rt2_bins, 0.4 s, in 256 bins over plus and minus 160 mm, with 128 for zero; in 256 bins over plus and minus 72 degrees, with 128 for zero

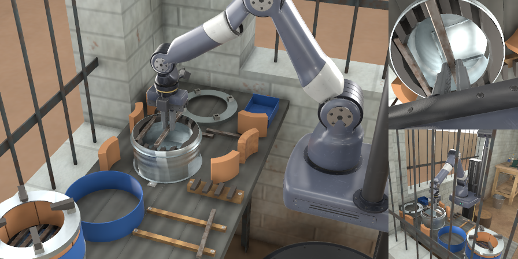R 541 49 140, 0 0 -100, -100 0 0, 12. Base. Camera -24 1280 1073, 30 -76 -57, -93 -35 -2

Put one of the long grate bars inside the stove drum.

0 126 128 126 128 128 128 254 128 128 128
